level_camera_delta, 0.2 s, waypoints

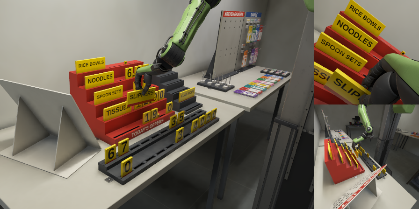R -40 339 1005, -12 98 14, -70 -19 69, 3, tips 15 37 124, 23 56 125, 6 56 125, -10 42 56. Base. Camera 526, 2 36 93, 100 -7 0

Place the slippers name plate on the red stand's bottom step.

R501500501500500500497t502515495i499493498m499494497r500500501 B504500538
